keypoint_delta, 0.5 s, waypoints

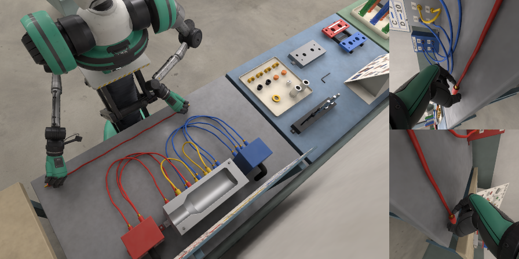R -494 1056 262, -53 74 -40, 60 0 -80, 14, tips 14 27 124, 15 68 125, 6 44 74, -10 40 66, -21 39 60. L 53 1055 670, 53 75 39, -59 0 81, 15, tips 14 -26 125, 15 -68 125, 6 -43 74, -10 -40 66, -21 -39 59. Base. Camera 1068, 9 89 46, 99 -10 0

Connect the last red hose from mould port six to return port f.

R500501501506500492494500508t500507500i500492501m500499500r500500500l500500500 L500501500507499492494500509t501492500i501507500m500500500r500500500l500500500 B500500500
